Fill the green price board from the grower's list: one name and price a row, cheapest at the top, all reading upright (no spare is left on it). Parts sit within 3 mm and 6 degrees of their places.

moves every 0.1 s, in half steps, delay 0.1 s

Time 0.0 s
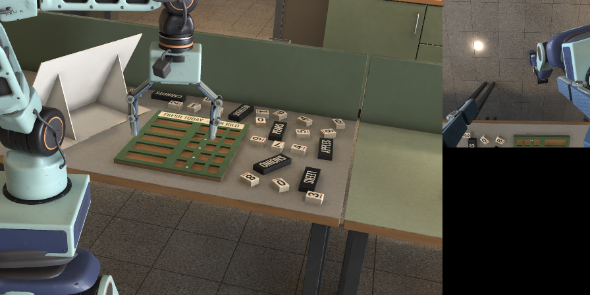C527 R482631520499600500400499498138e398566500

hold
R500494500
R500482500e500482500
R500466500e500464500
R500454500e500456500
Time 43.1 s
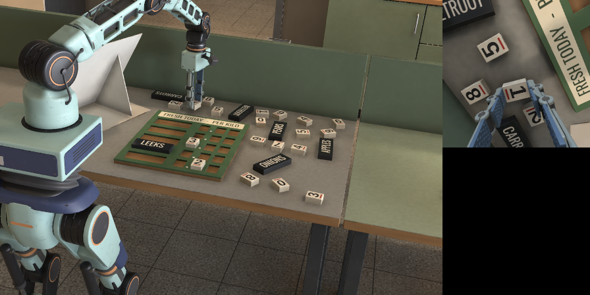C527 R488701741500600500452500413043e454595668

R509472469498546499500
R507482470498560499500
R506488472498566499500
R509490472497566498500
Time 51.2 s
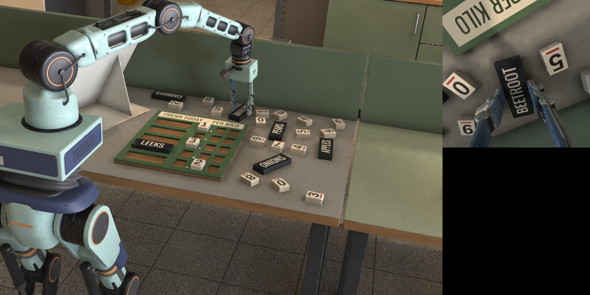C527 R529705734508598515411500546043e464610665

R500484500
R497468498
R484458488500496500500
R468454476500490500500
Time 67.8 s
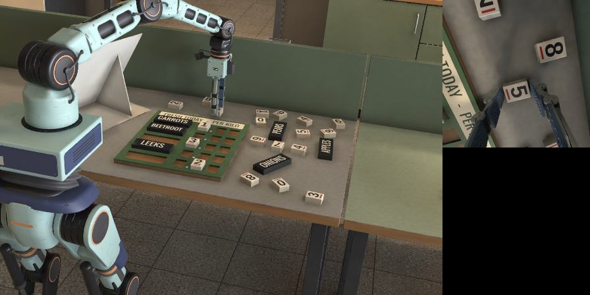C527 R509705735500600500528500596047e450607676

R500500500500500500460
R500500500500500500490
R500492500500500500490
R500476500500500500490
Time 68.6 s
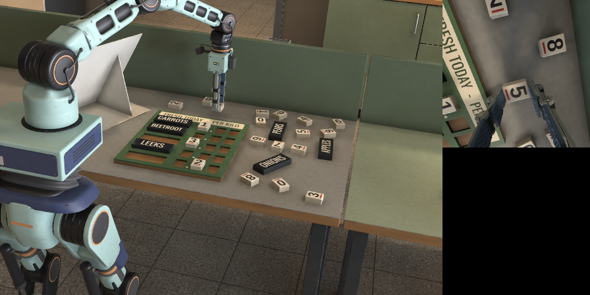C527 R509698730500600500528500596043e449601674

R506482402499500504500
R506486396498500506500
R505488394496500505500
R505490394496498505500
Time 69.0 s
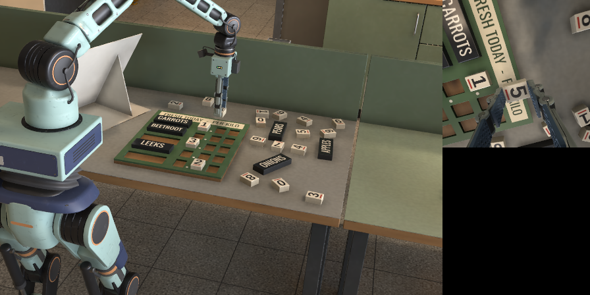C527 R510695708498600500528501596043e448584666

R505492394496498505500
R505494394496500505500
R502494394496500505500
R500496394496498505500
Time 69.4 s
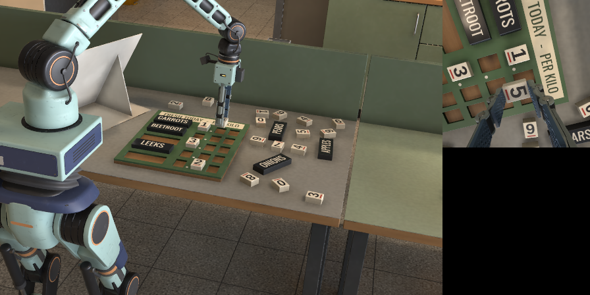C527 R511693685494600499527503596043e450574656

R495498394496498505500
R491498393496500505500
R487496392496500505500
R484494395496500505500
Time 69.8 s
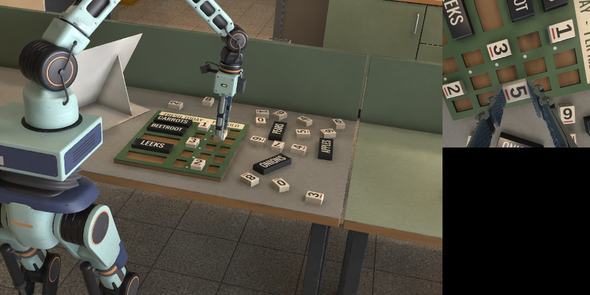C527 R510692661491600497526505596043e451567647

R484494395496500505500
R486494396496498505500
R488498406
R492508418
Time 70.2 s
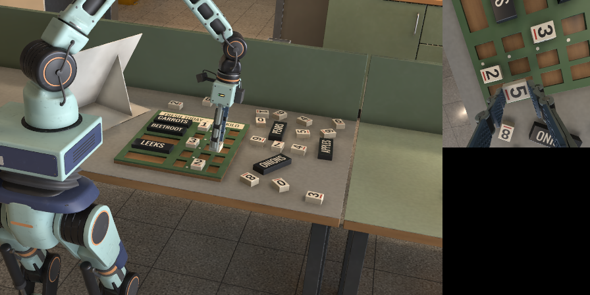C527 R506691638488599495525507597043e452561637

R494518445499500502500
R498526473
R499524492
hold
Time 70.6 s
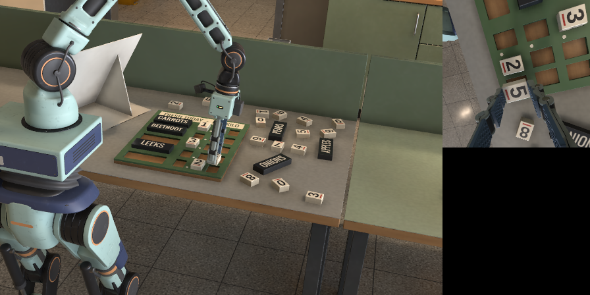C527 R505695628487599495525508597043e455561632

hold
hold
R497512500
R494522501
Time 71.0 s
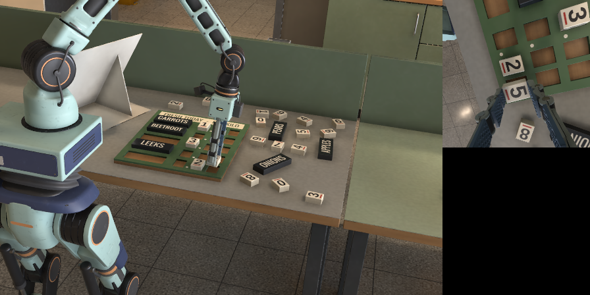C527 R505696628488599495525508597043e455561633

R497522500
R500514500
R502506501501502498500
R503504502504502495500
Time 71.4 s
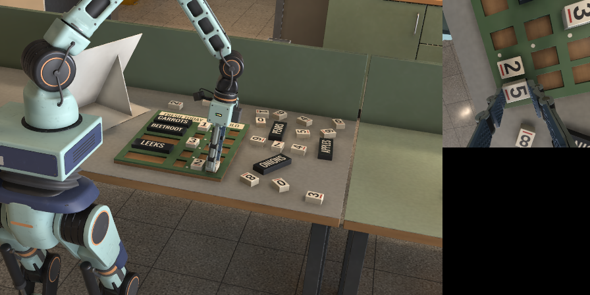C527 R505700629488599495525508597043e457563634

R500504500505500486500
R497506498507500480500
R495504496505500484500
R497504498503500492500
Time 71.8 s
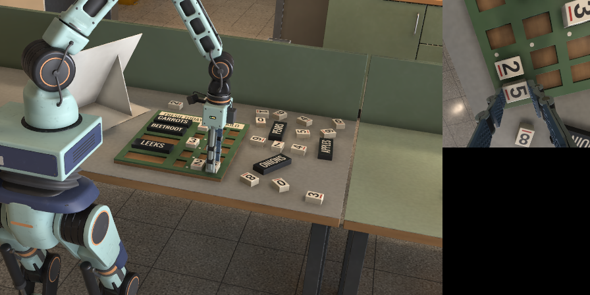C527 R505702628498600499526501597043e455561631

hold
hold
hold
R500500500500500500510
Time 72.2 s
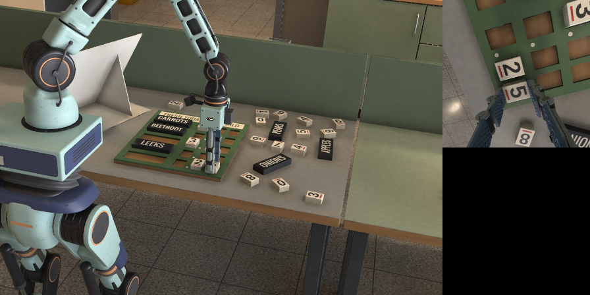C527 R504702628500600500526500597043e455559629

R500500500500500500506
hold
hold
R500492500
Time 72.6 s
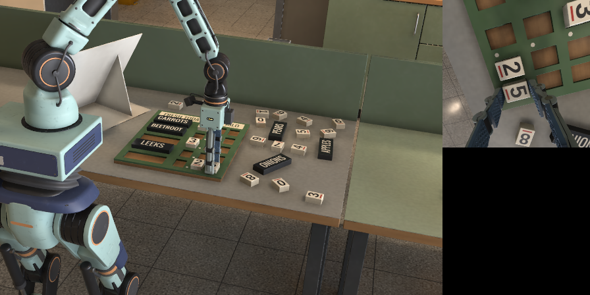C527 R504702628500600500526500597049e455560629

R500476500
R508464496500494500509
R523460490500482500500
R538466486500466500500
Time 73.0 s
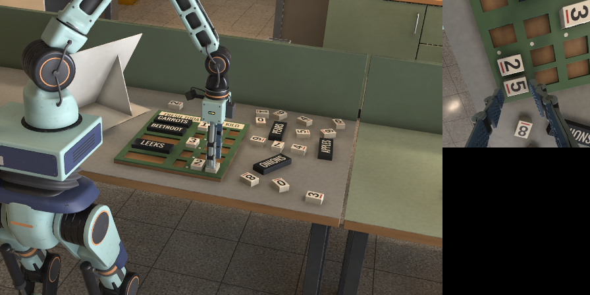C527 R505696628500600500522500598055e452557629

R545476484500450500500
R547488481499440502500
R548494476497436500500
R548498476498436499500
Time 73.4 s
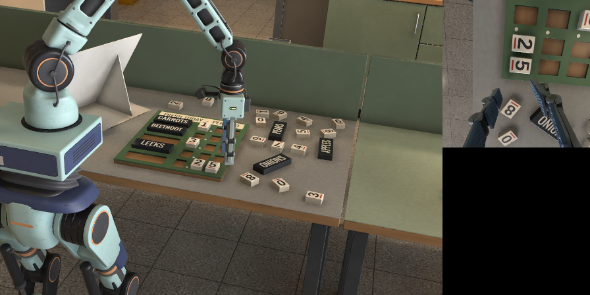C527 R514692624500600500489500599058e455557623

R548502479501436498500
R550508483500440500500
R548516486500446500500
R537524491501462498500
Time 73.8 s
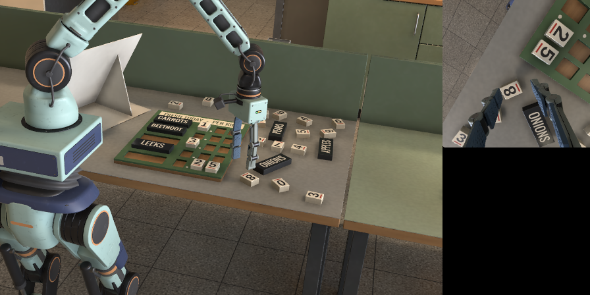C527 R526693620499600500440500580058e462562617

R520530493501482498500
R508524499
R502512501
hold
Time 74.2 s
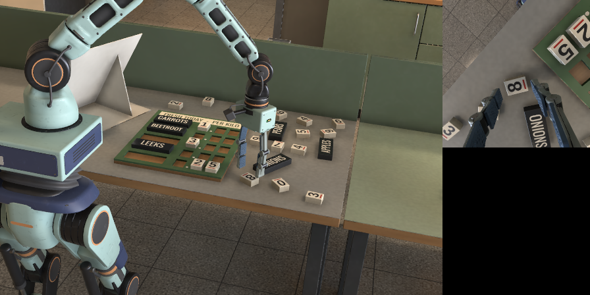C527 R531698618499600500430499571058e468567615

hold
hold
R500512500
R500522500
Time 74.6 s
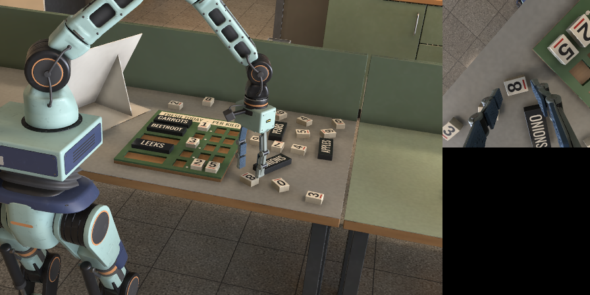C527 R531698618500600500430500572058e468567615

R500526500
R498524499
R500518500
R500510500498500499460
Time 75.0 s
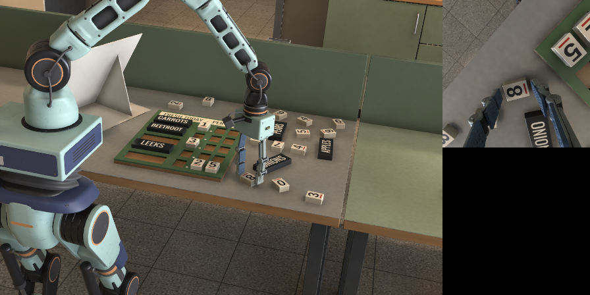C527 R530704618500600500430499572058e470570615

R500504500498500499460
R500502500500500500460
R500500500500500500460
R500500500500500500460
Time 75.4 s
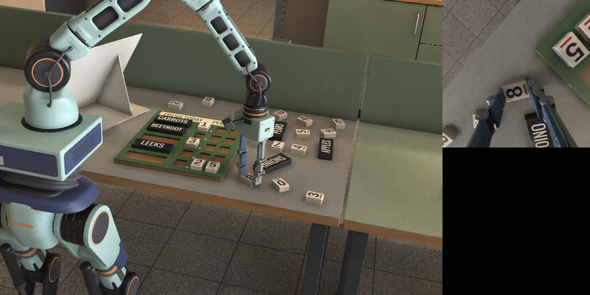C527 R530705618500600500430500572043e471570616

R500500500500500500490
R500498500500500500490
R500484500500500500490
R500466503500498500500
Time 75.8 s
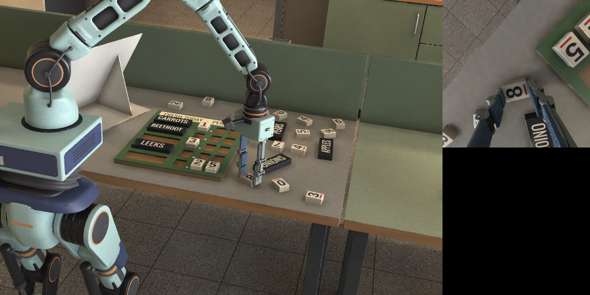C527 R530704618500600500430500572043e470570616

R498452519502492501500
R497446538502482501500
R495452554502462501500
R493464562503446500500
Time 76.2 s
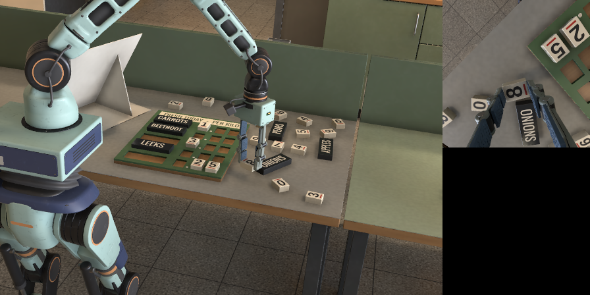C527 R530694624500600501423500564043e466565616

R493476565504438501500
R489484567504436501500
R488492566504438501500
R486496568503438502500
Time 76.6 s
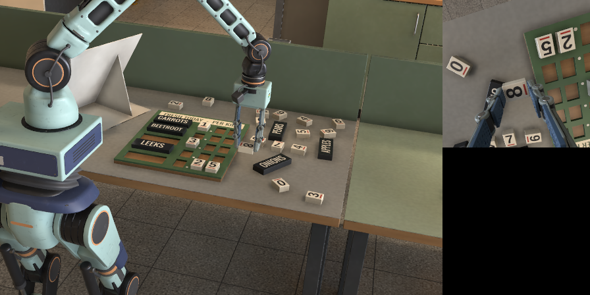C527 R528689638499600503402498522043e464563617

R488500566503438502500
R489502567505438504500
R489502567505438504500
R491502568503438502500
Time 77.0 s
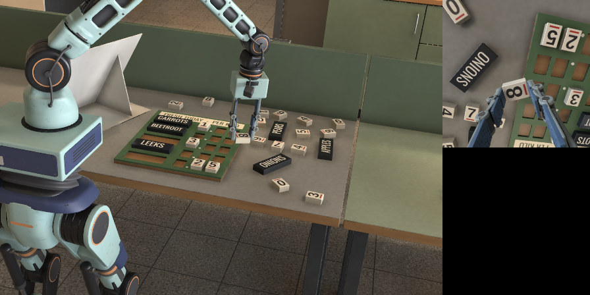C527 R525689653494600504404495474043e466566619

R492502567503438502500
R492502567503438502500
R494504568500438503500
R494506568500438503500
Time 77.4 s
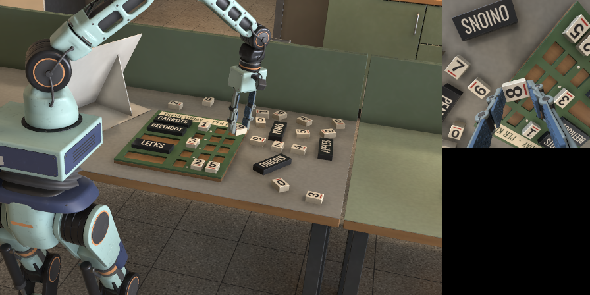C527 R523689668490599502427494432043e469571623

R495506569500438503500
R495508566500440503500
R495514566500452503500
R496520562500470500500
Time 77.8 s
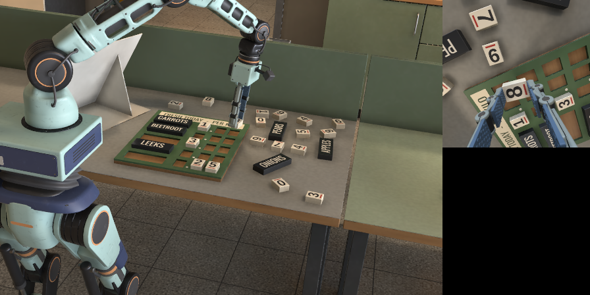C527 R522691683487599496465492407043e473580631

R497526540500486500500
R500526517
R500516503
R500504500
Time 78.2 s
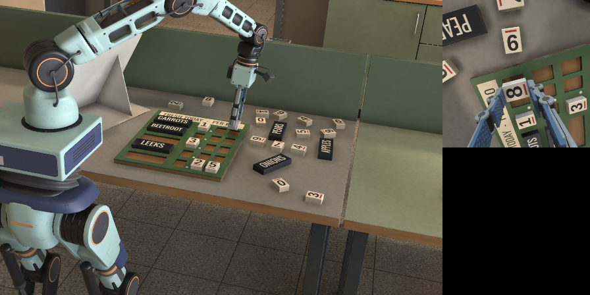C527 R522696690487599495475492404043e475588638

hold
hold
R500512500500498500500
R500522500
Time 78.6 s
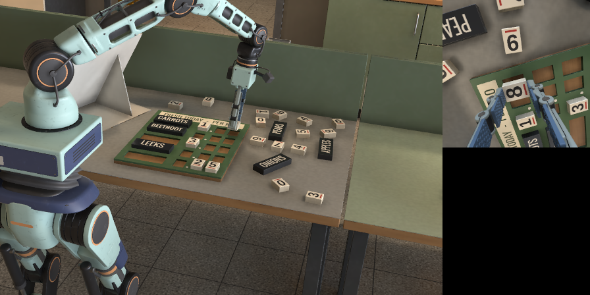C527 R522696690488599495475492404043e475588638

R502522501
R502514501
R502506501
R502504501502500497500
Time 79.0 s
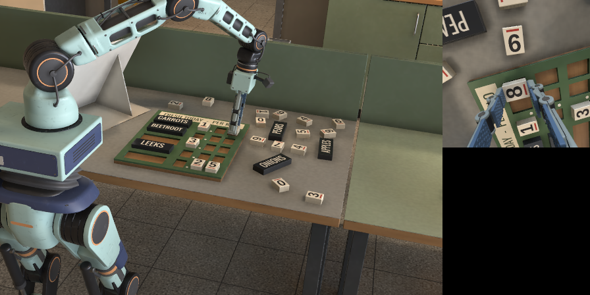C527 R522700690487599495475492403043e476591639

R500504500504500488500
R497506500507500480500
R496504499506500485500
R498504499503500492500
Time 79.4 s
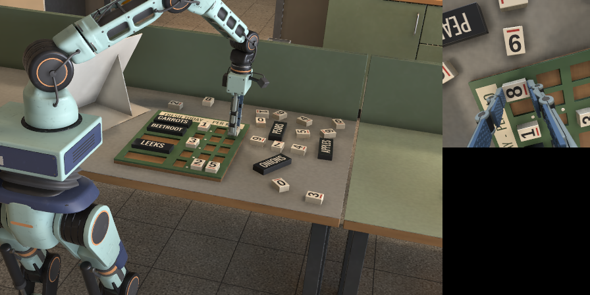C527 R522701690498600499475498403043e474586637

R500504500
hold
hold
R500500500500500500510
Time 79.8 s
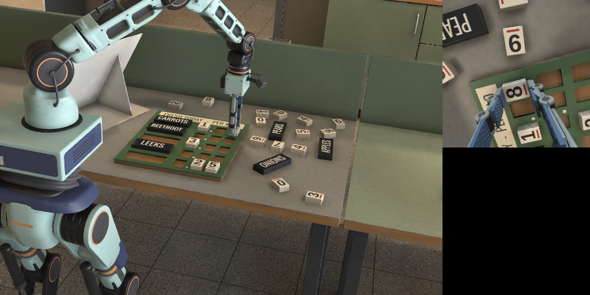C527 R522702690499600499475499403043e472583637

R500500500500500500506
hold
hold
R500498500
R500484500
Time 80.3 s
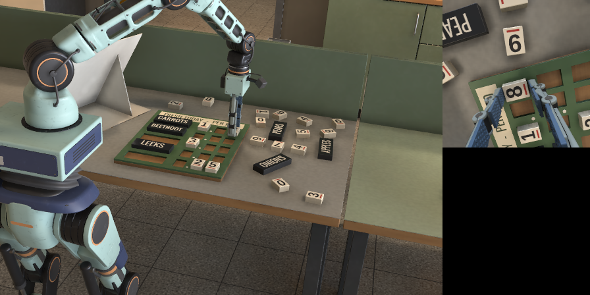C527 R522702690499600499475499403049e472583637

R500468503501500498509
R512458514501498498500
R525458529500494497500
R543464555497486490500
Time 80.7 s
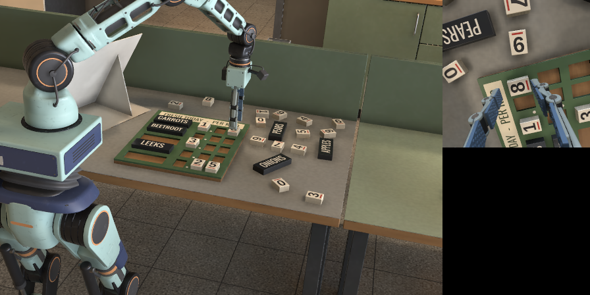C527 R523696691500600500475500403058e471581636

R554474571496480485500
R561488579498478483500
R562504574498478483500
R557520563498480486500
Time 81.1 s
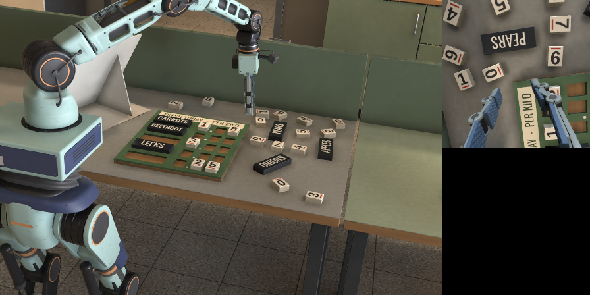C527 R536690708511599499490500400058e471590646

R547530548501486488500
R529534527502492491500
R514530511501498496500
R505520504
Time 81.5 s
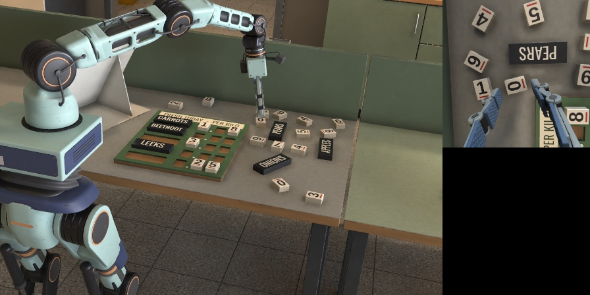C527 R544696716517599499500500400058e472607655

hold
hold
hold
R501512498
